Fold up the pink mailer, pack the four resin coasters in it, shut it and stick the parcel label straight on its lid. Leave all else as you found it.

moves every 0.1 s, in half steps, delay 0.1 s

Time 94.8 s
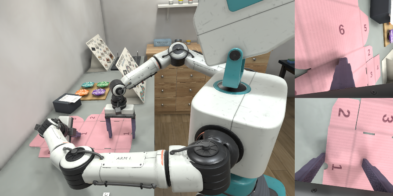C529 R462655438497600500400497504103e530560461 L407653443502570572504428570000e454596339

R489454501
R486446503
R483446502
R479446502
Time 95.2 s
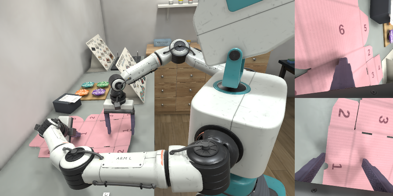C529 R462647438496600500400496504103e531557461 L406653443502570572504428570000e454595339

R476446501
R474448502
R470448502
R468450503
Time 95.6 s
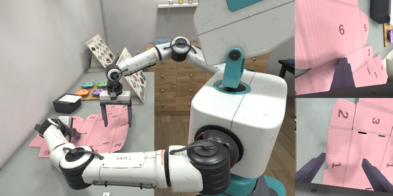C529 R459636439496600500400496504103e532554459 L406653443502570572504428570000e454595339

R472458503
R505486502
R540516500e535464534
R548548498
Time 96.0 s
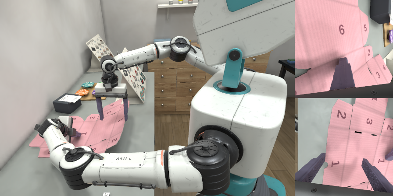C529 R456629439495600500400495504102e531552457 L406653443502570572503428570000e454595339

R533570499
R521584498
R518578500
R512548501
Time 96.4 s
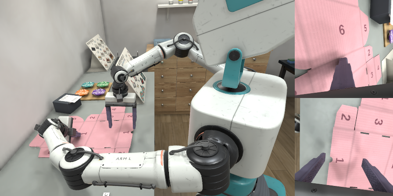C529 R465642438494600501400494504102e535552463 L406653443502570572503428570000e454595339

hold
R498502501
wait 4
R496502502
hold
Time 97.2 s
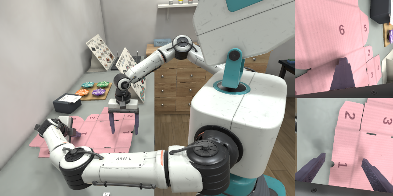C529 R466648438494600500400494504102e535554465 L406653443502570572503428570000e454595339

hold
hold
R495526503
R489546505
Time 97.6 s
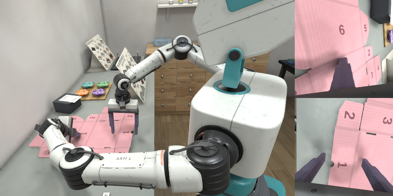C529 R466649438494600500400494504102e535554464 L406653443502570572503428570000e454595339

R485536505
R481512503
R480504501
R483502502
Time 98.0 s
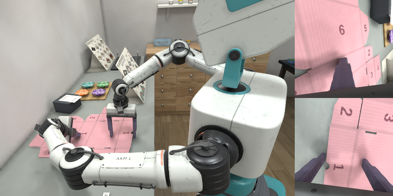C529 R463655439495600500400495504102e532559464 L406653443502570572503428570000e454595339

R487502502
R489498501
R487476502
R483452502500500500500e504478489
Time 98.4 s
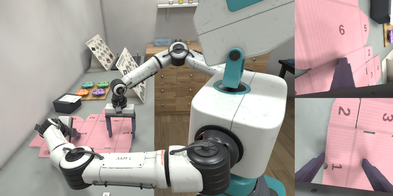C529 R462654439496600500400496504103e531561462 L406653443502570572503428570000e454596339

R479440502e501476484
R476440501
R471442501499500503500
R468444503500500500500
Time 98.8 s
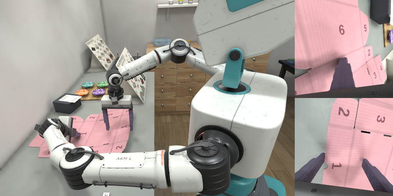C529 R460642439498600500400498504103e531557460 L406653443502570572504428570000e454596339

R463446503
R459450503
R456452502
R453454504
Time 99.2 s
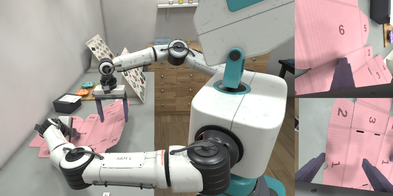C529 R455630439500600500400500504103e528557454 L406653443502570572504428570000e454596339

R448458504502500513500
R448464504502500517460
R461480502501500515460
R478500500500500509460
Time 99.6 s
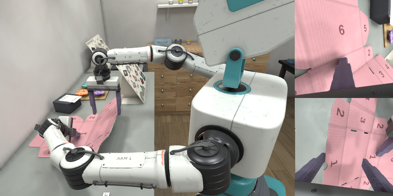C529 R447620440495600501400495504103e525559446 L406653443502570572503428570000e454596339

R487502502500500504460
R492502502500500504460
R494504501499500503460
R496502502499500503460
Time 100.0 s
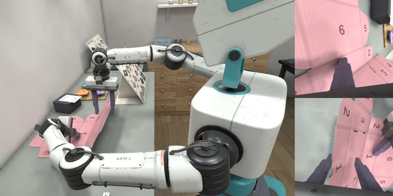C529 R446620440493600501400493504051e525558446 L406653443502570572503428570000e454596339

R496502502500500500460
R496502502
hold
hold
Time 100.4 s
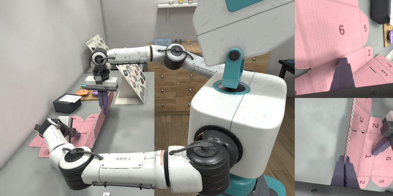C529 R445620440492600501400492504003e525558446 L406653443502570572503428570000e454595339

hold
R523506488498510492500 L527520500496512500500
R545508473497520486500 L552518501496522500500
R553500467499526489500 L570516501496528497500
R553490467500528496500e532446520 L579516501496530497500
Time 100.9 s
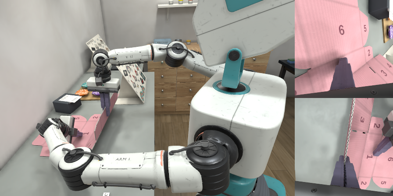C529 R449621437495600501401495512003e527556448 L410653443506570571509428569000e453595338

R550484471501528502500e538440519 L586516502496532497500
R547484472502526504500e538446513 L586516502497532499500
R539484476502526504500e534452505 L582516499497530499500
R535484480503526505500 L584516498497530499500
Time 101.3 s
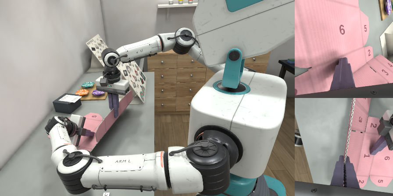C529 R460619430493600503406493533003e535543453 L426653444522570568523429566000e453596336

R530482489504524509500 L584516498496530497500
R521482498507522510500 L581516497496528497500
R498482514509520513500 L571516498496524500500
R474484529513516518500 L556516496497518499500
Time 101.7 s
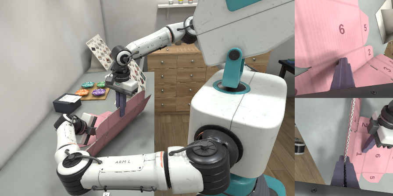C529 R467615428487599507415485550003e543533453 L442653443535570562536429560000e453597336

R454492538514508520500 L537518497
R446498540514502520500 L521518496496506497500
R462502528511502513500
R484504513 L511514495497504499500
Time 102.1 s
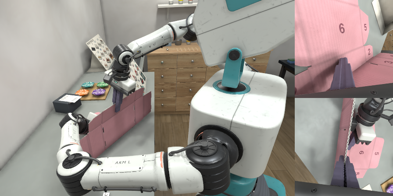C529 R459612434475596516421471554003e544531451 L448653443539570560540429558000e453597336

L490496476504508503500
L467474452510512506526
R495504507504502503500 L446458437515512508500
L444452436518512509500
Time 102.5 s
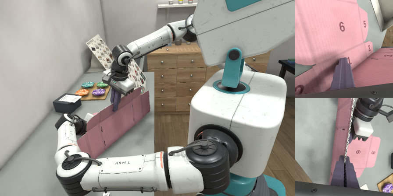C529 R458612435474595517421469553003e543532451 L445651439541569559544428554000e453597333

L444460436518512509500
L444468432515510508500
L444472432514510506500
L445472434513510504500
